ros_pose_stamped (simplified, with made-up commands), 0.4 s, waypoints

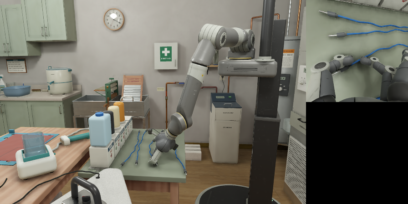R 435 433 741, 58 -8 -81, 15 -97 20, 17, tips 0 -21 158, 30 125 157, 0 19 160, -30 125 157. Camera -16 1428 1276, 40 -89 -21, -92 -40 -2
pose: {position: {x: 0.4353, y: 0.4333, z: 0.7410}, orientation: {x: 0.946, y: 0.102, z: 0.299, w: 0.075}}
gripper: {position: 0.0168}
thumb: {thumb_x: 0.0000, thumb_y: -0.0213, thumb_z: 0.1579}
index: {index_x: 0.0303, index_y: 0.1246, index_z: 0.1566}
middle: {middle_x: 0.0000, middle_y: 0.0188, middle_z: 0.1601}
ring: {ring_x: -0.0303, ring_y: 0.1246, ring_z: 0.1566}

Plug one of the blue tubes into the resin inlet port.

pose: {position: {x: 0.3898, y: 0.4116, z: 0.7411}, orientation: {x: 0.946, y: 0.102, z: 0.299, w: 0.077}}
gripper: {position: 0.0171}
thumb: {thumb_x: 0.0000, thumb_y: -0.0212, thumb_z: 0.1580}
index: {index_x: 0.0303, index_y: 0.1245, index_z: 0.1573}
middle: {middle_x: 0.0000, middle_y: 0.0196, middle_z: 0.1606}
ring: {ring_x: -0.0303, ring_y: 0.1245, ring_z: 0.1573}
